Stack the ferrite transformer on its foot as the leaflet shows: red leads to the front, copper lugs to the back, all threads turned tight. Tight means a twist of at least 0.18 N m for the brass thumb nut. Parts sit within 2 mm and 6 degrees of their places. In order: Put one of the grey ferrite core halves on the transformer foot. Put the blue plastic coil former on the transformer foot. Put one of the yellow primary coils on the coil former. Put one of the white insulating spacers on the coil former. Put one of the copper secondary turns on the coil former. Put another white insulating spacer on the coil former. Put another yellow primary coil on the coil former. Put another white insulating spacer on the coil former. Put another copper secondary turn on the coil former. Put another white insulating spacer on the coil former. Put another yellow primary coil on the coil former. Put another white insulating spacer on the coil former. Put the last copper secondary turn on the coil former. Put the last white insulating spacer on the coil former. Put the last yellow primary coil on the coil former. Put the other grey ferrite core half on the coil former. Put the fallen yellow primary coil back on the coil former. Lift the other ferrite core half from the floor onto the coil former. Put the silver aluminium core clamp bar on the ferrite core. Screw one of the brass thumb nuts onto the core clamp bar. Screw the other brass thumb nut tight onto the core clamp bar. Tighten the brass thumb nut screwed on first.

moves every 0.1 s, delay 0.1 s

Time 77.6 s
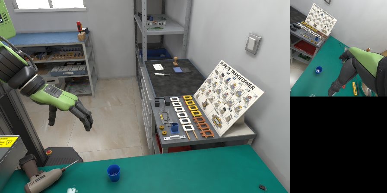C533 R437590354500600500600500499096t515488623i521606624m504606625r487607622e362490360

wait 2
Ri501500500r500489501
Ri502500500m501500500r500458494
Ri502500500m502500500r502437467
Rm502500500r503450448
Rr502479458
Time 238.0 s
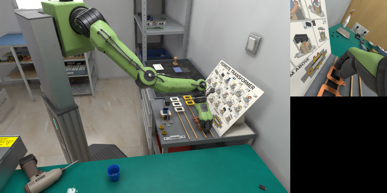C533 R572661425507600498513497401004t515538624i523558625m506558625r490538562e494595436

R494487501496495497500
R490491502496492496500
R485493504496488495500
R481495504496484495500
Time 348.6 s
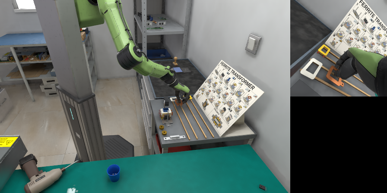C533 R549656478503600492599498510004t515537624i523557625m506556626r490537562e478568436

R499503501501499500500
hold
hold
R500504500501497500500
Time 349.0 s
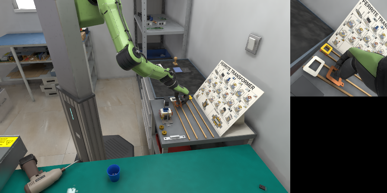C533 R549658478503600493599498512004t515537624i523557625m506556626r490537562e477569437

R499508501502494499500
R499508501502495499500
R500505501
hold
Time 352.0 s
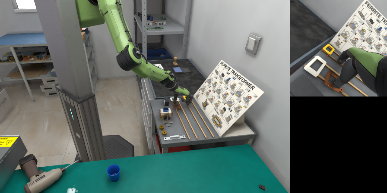C533 R550660479505600496598496519063t513511624i524590625m506589625r490540566e476570437

R498493499502510501500t501501500
R500496499502513502500t498515503i500500501
R501498500502514502500t497516503
R501499501501514502500
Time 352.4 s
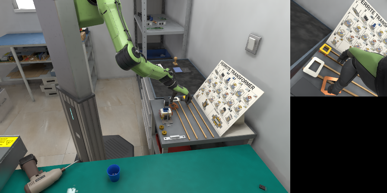C533 R548657478502600497600498502076t516498624i523589625m506589625r490540566e477570437

R499498500501514502500
R499497500502514501500
R499498499502515501500
R499499498501516501500
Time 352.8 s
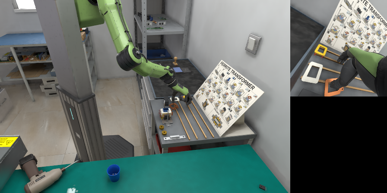C533 R548657478499600500598501481070t516504624i523589626m506589625r490540566e477571439

R499499499501516501500
R499499500501516501500
R499499499501516500500
R499499499501516500500
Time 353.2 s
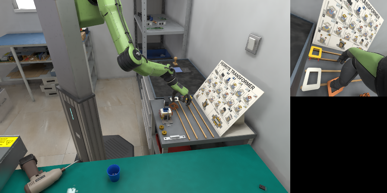C533 R548656478498600502590503457070t516504624i523589626m506589625r490540566e477574442

R499499499501516500500
R498499499501516500500
R498499499501516500500
R498499499501516499500
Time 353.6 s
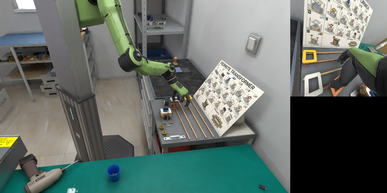C533 R547656477499600504578503437070t516504624i523589626m506589625r490540566e477576446

R499498499500516499500
R498499499500516499500
R498499500500516499500
R498499500500515499500
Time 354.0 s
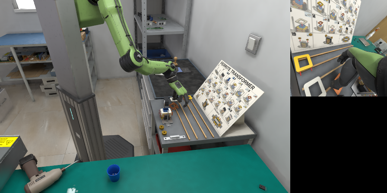C533 R547656477502600505562503422070t516504624i523589626m506589625r490540566e478578449

R499499500499515499500
R498499499499514499500
R498499500499513499500
R498499500499512499500
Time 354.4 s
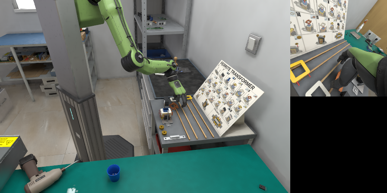C533 R546655477504600504541502409070t516504624i523589626m506589625r490540566e480580454

R498499500499510499500
R498499499499508499500
R499499499499507499500
R499499500499508499500
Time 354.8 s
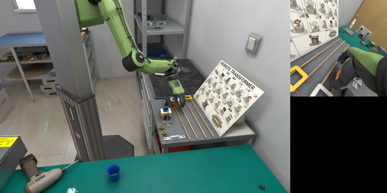C533 R545655476506600502528500404070t516504624i523589626m506589625r490540566e481581457

R499499500499508499500
R498499500499507499500
R498499500499506499500
R499499500499505499500
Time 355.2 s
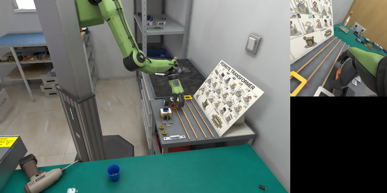C533 R545655476508600500517499401070t516504624i523589626m506589625r490540566e481582459

R499500500500503500500
R499500500500502500500
R500500500
R500500500500500500500
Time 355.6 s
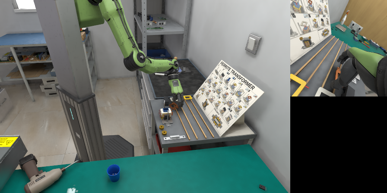C533 R544655476509600499512498401070t516504624i523589626m506589625r490540566e482582460

hold
hold
R496493503500497500500t499509500i500493500m500492500
R492487507501493500500t499512500i500490500m500488500
R487481510502487500500t500512500i500490500m500488500
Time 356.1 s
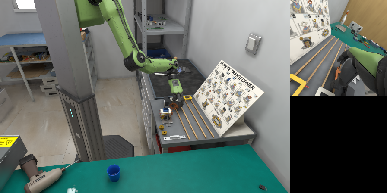C533 R543653477508600500515498401061t515509624i523585626m506584625r490540566e480581457

R484477511502482500500t500510500i500489500
R483475512502478501500t500503500i500495500m500495500
R484476513502476501500t500502500i500495500m500496500
R484478513502475501500t500499500m500499500
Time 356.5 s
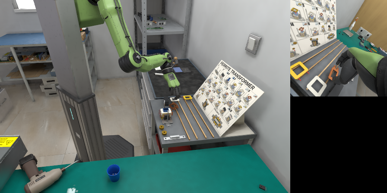C533 R537643482507600505542501409040t515519624i523574626m506574625r490540566e475577446

R485478512501474501500t500507499i500494499m500497499r500501499
R485479512500474501500t500503500i500499500m500499500r500501500
R484478513499474501500t501507499i500497499m500496499
R484477513499475501500t500499500i500502500m500500501
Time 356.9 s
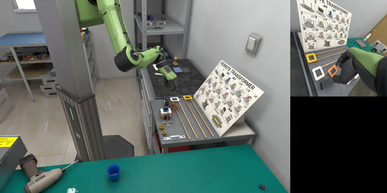C533 R530633487503600508574503432033t515523624i523570625m506571625r490541566e474569435

R484477513499478500500
R485480512500483500500
R488484510500488500500
R493492506500494500500
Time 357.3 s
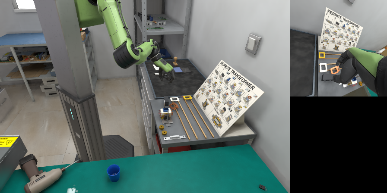C533 R524623492501600507590502457034t515522624i523572625m506571626r490541566e475563430

R497498502
hold
R500500500500500500500
hold
B500500491
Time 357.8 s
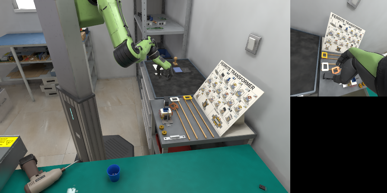C533 R522622493500600507592503460034t515522624i523572625m506571626r490541566e475563429

B500500475
B500500456
R499500498 B500500443
B500500436
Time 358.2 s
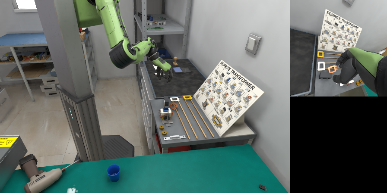C533 R521622483501600507588503452034t515522624i523572625m506571626r490541566e466562422

B500500436
B500500441
R500500501 B500500451
B500500466
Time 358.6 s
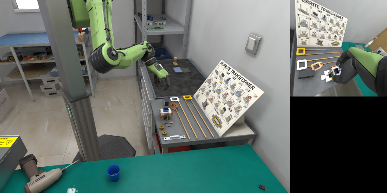C533 R514622461502600507578503437034t515522624i523572625m506571626r490541566e450562412

B500500484
R501500502
hold
hold
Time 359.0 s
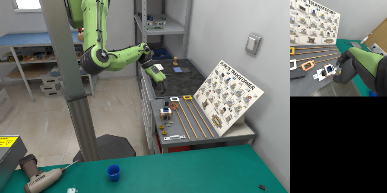C533 R512622457503600507575503433034t515522624i523572625m506571626r490541566e448563411

hold
hold
hold
R500503500e500503500
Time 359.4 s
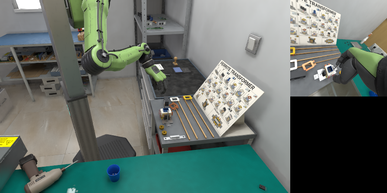C533 R513622457503600507575503434034t515522624i523572625m506571626r490541566e448563411

R500510501e500510500
R500518501e500518500
R500524500e499523501
R500528500e498525502
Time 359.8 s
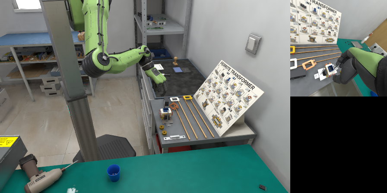C533 R513628457503600507575503434034t515522624i523572625m506571626r490541566e448570411

R500527501e498525502
R499524501e499523501
R499523501e500522500
R500521501e500521500
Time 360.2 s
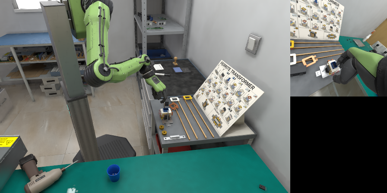C533 R513639457502600507575503434034t515522624i523572625m506571626r490541566e447580412

R500516500e502519498
hold
hold
hold
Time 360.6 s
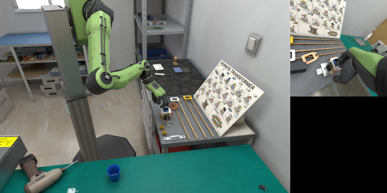C533 R513644457503600507575503434034t515522624i523572625m506571626r490541566e448585411

hold
R500501500
hold
R500494501499498499500
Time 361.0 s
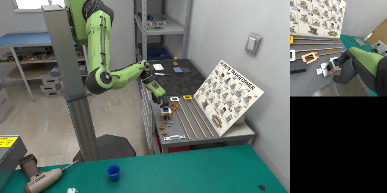C533 R513644457503600507575503434034t515522624i523572625m506571626r490541566e448585411

R500486503498496498500
R504482511498492498500
R510482521498487499500
R514487530499482500500
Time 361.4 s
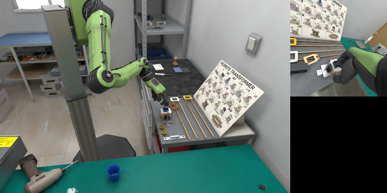C533 R514638460504600505581500441034t515522624i523572625m506571626r490541566e451585411

R516495534499479500500
R517500536499478500500
R518502537500478499500
R518506538500478498500
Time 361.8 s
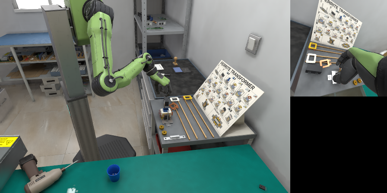C533 R521636475502600504595499468034t515522624i523572625m506571626r490541566e450597423

R518511537500479497500
R512520527501485498500
R505529513501492500500
R501528503501496501500
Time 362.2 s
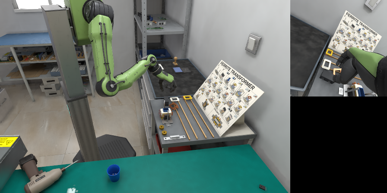C533 R528643488503600506600497494034t515522624i523572625m506571626r490541566e448605435

R499520499
R499510499501500500500
R500503500
hold
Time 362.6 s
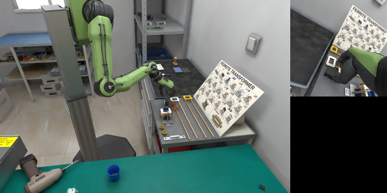C533 R527650488502600507600498496034t515522624i523572625m506571626r490541566e446606436

hold
R500508499501500500500
R500515498502500500500
R500516498503500500500
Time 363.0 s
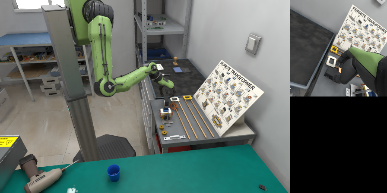C533 R528653488502600508600498496034t515522624i523572625m506571626r490541566e445606436

R500514499
R499508499502500500500
R500502500
R500500500500500500500
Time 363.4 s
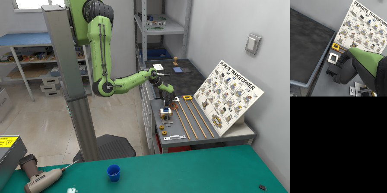C533 R527657488502599511600498496034t515522624i523572625m506571626r490541566e444606436

hold
Rt500503500i500496500m500495499
Rt500504500i500495500m500494499
Rm500494500
Rt500503500i500495500m500495500
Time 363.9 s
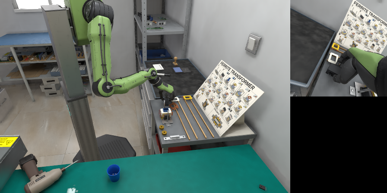C533 R527657488502599511600498496027t515525624i523568625m506567625r490541566e444606436

Rt500503500i500495500m500501500
Rt500499500i500495500
Rt500503499i500499499m500497499
Rt501510498i499496498m500493498r500500498
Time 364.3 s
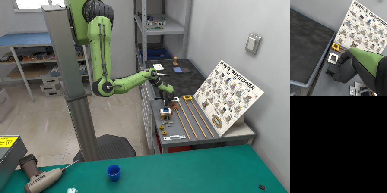C533 R528657488502599511600498496026t515525624i524564626m506567625r490541566e444606436

Rt502517496i499494498m499490497r500500497
Rt502517496i499493498
Ri499492498r500500497
Rt501516496r500500497
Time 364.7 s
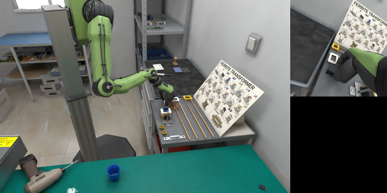C533 R527657488502599511600498496022t515527624i523564625m506564625r490541563e444606436

hold
Rr500500497
hold
Rr499498501
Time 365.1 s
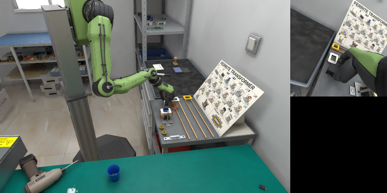C533 R527657488502599511600498496022t515527624i523564625m506564625r490541559e444606436

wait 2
Rr500499502
Rr501499501
Rr501498501
hold
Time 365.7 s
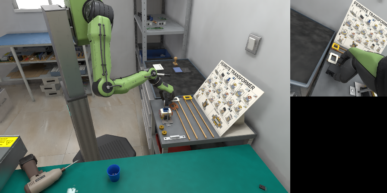C533 R527657488502599511600498496022t515527624i523564625m506564625r491537562e444606436

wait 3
R497492499
R492485499499499499500
R482485497499496499500
R473490495499495500500
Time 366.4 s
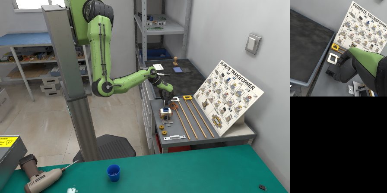C533 R525653487503599510600497497022t515527624i523564625m506564625r491537562e442604432

R476498496500495500500
R485505498
R493506500500499501500
R498502501
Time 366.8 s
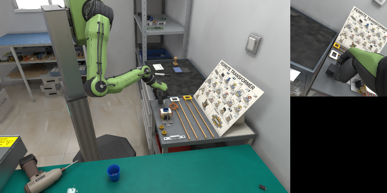C533 R517653485502600510600498503022t515527624i523564625m506564625r491537562e437601428

hold
hold
R500503500500498499500
R501506501500497499500
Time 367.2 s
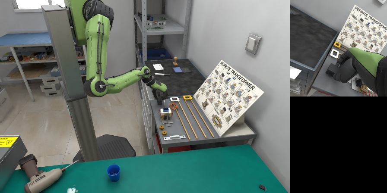C533 R517654486502600510600498503022t515527624i523564625m506564625r491537562e437601428

R500507501
R500506500
R500504500
hold
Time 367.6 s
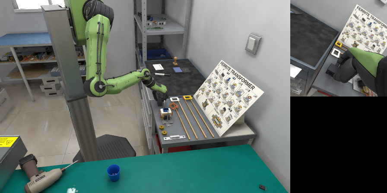C533 R517657486502600510600498506022t515527624i523564625m506564625r491537562e437602429

hold
hold
Rt500508498i500496499m500496499r500499501
Rt499500500i500499500m500499500r500500499
Rt500498500i500502500m500501500r500501500
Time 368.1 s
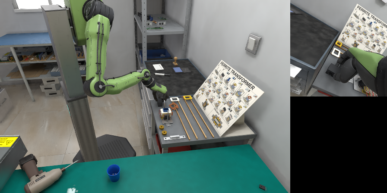C533 R517657486502600510600498506023t515527624i523565625m506564626r491536563e437602429

Rt500498500i500503500m500503500r500501500
Rt500497500i500504500m500504500
Rt500494500i500507500m500508500r500501501
Rt500496500r500502502
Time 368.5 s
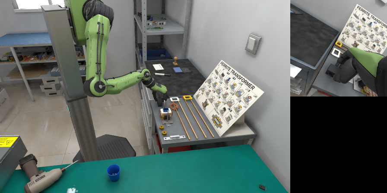C533 R517657486502600510600498506030t515523624i523568625m506568626r491537562e437602429

Rr500502503
hold
Rr500501502
R500496500
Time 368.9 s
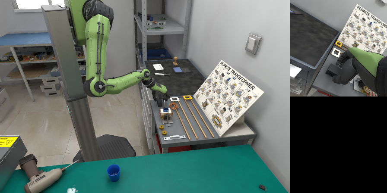C533 R517657486502600510600498506039t515520624i523573625m506574626r491539565e437602429

R500489500
R506483498498498498500
R517480495495495495500
R527485493493493493500
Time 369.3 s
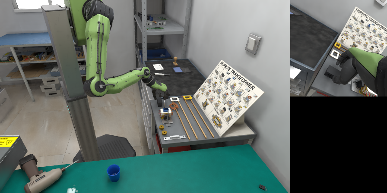C533 R519652485505600507600495508039t515520624i523573625m506574626r491540566e441600426

R532495491492491492500
R526506492493491494500
R514513496495493497500
R504512499498496499500
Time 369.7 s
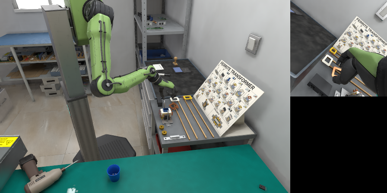C533 R530651481514599498597487521039t515520624i523573625m506574626r491540566e446600426

R501505500
hold
hold
hold
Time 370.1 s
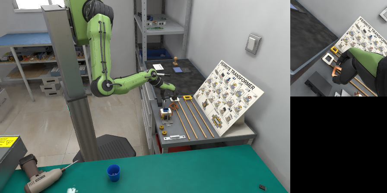C533 R531654481514599497596487523039t515520624i523573625m506574626r491540566e446600427

R500495500e500495500
R500487500e500487500
R500479500e500480500
R500475500e501477499
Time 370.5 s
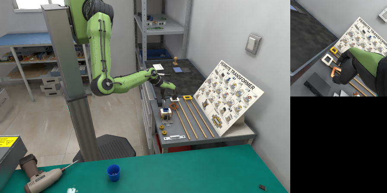C533 R531650481514599497596487523039t515520624i523573625m506574626r491540566e446595427

R500475500e501477499
R500478500e500478500
R500484500e499482502
hold
